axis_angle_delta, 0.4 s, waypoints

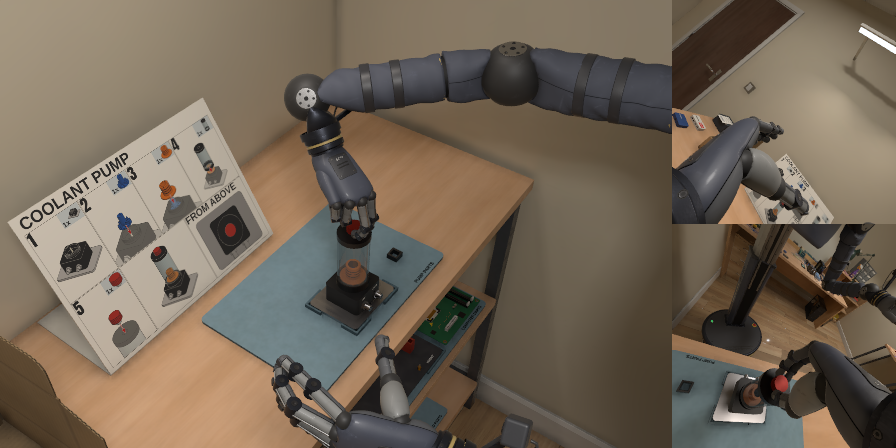R 595 -201 1041, 0 0 -100, -75 66 0, 18, tips 15 30 124, 24 64 125, 6 63 125, -10 42 56, -22 42 51. L 532 206 1227, 60 -79 12, -77 -61 -19, 96, tips 15 12 123, 21 -106 124, 4 -106 125, -13 -107 122, -28 -104 102. Camera 426 672 1860, 16 -72 -68, -97 -23 0

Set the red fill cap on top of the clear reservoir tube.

right position: 0.0 -0.1 -0.2; rotation: 0.01 -0.01 -1.00 32.7; gripper: 0.4; thumb: 0.1 1.5 -0.4; index: -0.1 -0.7 -0.2; middle: 0.0 -0.7 -0.3; ring: 0.0 0.0 0.0; little: 0.0 0.0 0.0
left position: 0.0 -0.1 0.0
